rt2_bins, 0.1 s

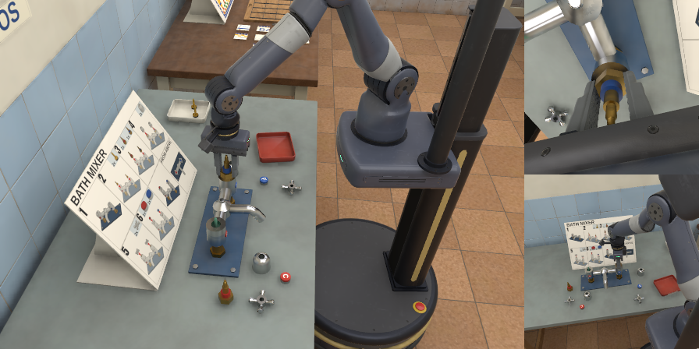R 495 209 947, 0 0 -100, 98 -20 0, 29. Base. Camera 429 1111 1732, -2 -75 -66, -100 1 2

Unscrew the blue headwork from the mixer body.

0 128 128 128 128 128 152 253 128 128 128
